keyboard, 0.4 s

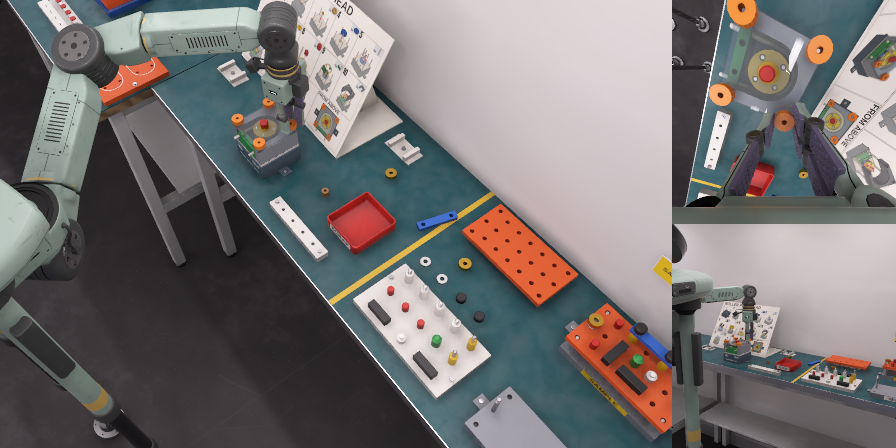R -124 1022 947, 0 100 0, 49 0 87, 23. Base. Camera 1144, -2 83 56, 100 3 0

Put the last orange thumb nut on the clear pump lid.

> e45 x5
